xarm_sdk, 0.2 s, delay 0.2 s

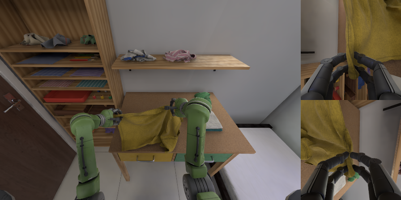R 581 -141 1101, 76 11 -64, 64 1 77, 0, tips 19 -10 145, 18 5 143, -18 8 144, -18 -8 145. L 576 199 1027, 73 -31 -61, -64 1 -77, 0, tips 19 10 146, 18 -3 142, -18 -8 144, -18 7 144. Base. Head 0 40. Camera 118 1 1542, 76 0 -65, 0 -100 0
right.set_servo_cartesian([581.1, -141.1, 1101.4, 129.6, -3.8, 95.3])
right.set_gripper_position(0)
right.move_thumb(19.4, -10.4, 145.3)
right.move_index(18.4, 4.9, 143.4)
right.move_middle(-18.4, 7.5, 144.0)
right.move_ring(-18.4, -7.8, 144.5)
left.set_servo_cartesian([575.9, 198.8, 1027.4, -128.1, -11.2, -104.4])
left.set_gripper_position(0)
left.move_thumb(18.9, 10.3, 145.7)
left.move_index(18.4, -2.9, 141.9)
left.move_middle(-18.4, -7.8, 144.1)
left.move_ring(-18.4, 6.9, 143.8)
base.move(0.0, 0.0, 0.0)
head.move(0.0, 40.2)

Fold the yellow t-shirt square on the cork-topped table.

right.set_servo_cartesian([617.8, -141.9, 1068.8, 131.7, -0.6, 91.1])
right.move_thumb(18.5, 12.1, 132.4)
right.move_index(18.4, -22.1, 126.3)
right.move_middle(-18.4, -22.0, 125.3)
right.move_ring(-18.4, 22.1, 125.9)
left.set_servo_cartesian([611.3, 198.8, 996.7, -131.0, -8.1, -100.0])
left.move_thumb(18.6, -13.0, 132.3)
left.move_index(18.4, 21.9, 126.5)
left.move_middle(-18.4, 21.3, 125.9)
left.move_ring(-18.4, -21.5, 126.5)
base.move(0.0, 0.2, 0.0)
head.move(0.0, 40.3)
